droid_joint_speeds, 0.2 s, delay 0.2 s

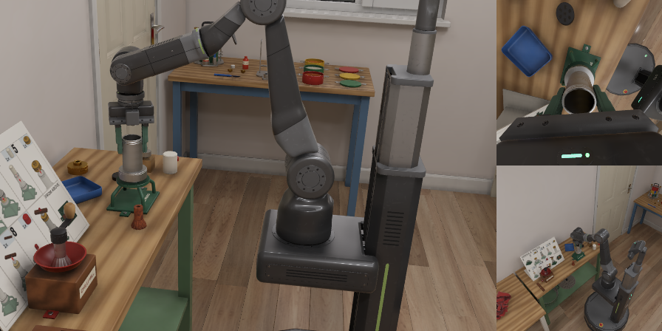R joints -6 25 86 0 69 -106, 522 -19 158, 0 0 -100, -93 -37 0, 52. Torso joints 367. Base. Camera 89 1390 737, 8 -92 -39, -99 -11 5

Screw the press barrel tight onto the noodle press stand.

[0.00, -0.03, 0.04, -0.01, -0.05, 2.22, 0.62, 0.000, 0.000, 0.000, 0.00]
